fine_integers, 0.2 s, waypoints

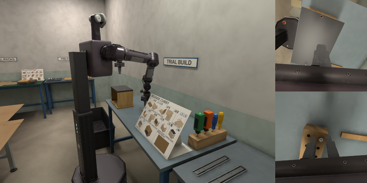R 459 -169 66, 0 0 -100, 100 0 0, 22. L 445 293 367, 0 0 -100, 100 0 0, 0. Base. Camera -436 -1140 556, 61 76 -24, 78 -63 0
45863,-16910,6606,-22217,-22191,27,2241,44509,29288,36680,-22213,-22150,8,0,0,0,0

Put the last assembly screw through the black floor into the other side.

45784,-16929,5942,-22230,-22197,7,2241,44477,29280,36690,-22218,-22154,8,0,8,1,0
